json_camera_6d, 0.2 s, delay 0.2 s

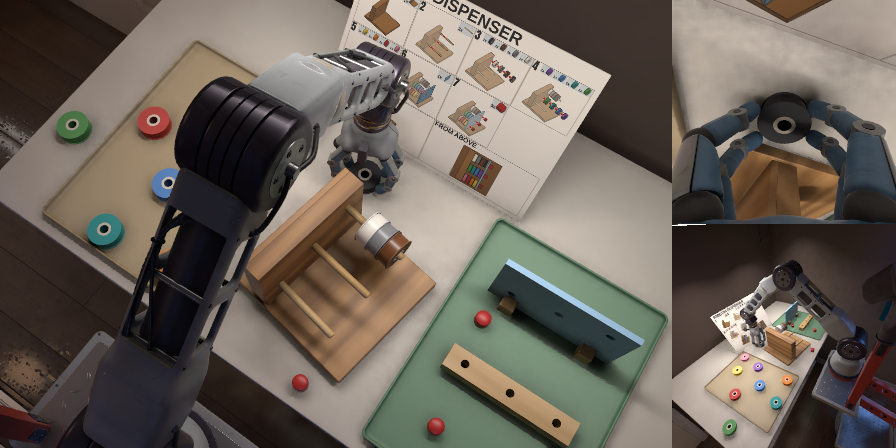R 51 -88 1220, -4 52 86, 96 26 -11, 49, tips 19 -32 147, 18 33 146, -18 33 146, -18 -33 146. Base. Camera 1124, -1 -37 -93
{"arm": {"position": [0.051, -0.088, 1.220], "rotation": [0.278, -0.816, 0.506, 0.960, 0.258, -0.111], "gripper": 0.049, "thumb": [0.019, -0.032, 0.147], "index": [0.018, 0.033, 0.146], "middle": [-0.018, 0.033, 0.146], "ring": [-0.018, -0.033, 0.146]}, "base": [0.000, 0.000, 0.000]}

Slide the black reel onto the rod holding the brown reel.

{"arm": {"position": [0.051, -0.087, 1.223], "rotation": [0.277, -0.817, 0.505, 0.960, 0.257, -0.111], "gripper": 0.041, "thumb": [0.019, -0.027, 0.146], "index": [0.018, 0.027, 0.146], "middle": [-0.018, 0.026, 0.146], "ring": [-0.018, -0.028, 0.146]}, "base": [0.000, 0.000, 0.000]}
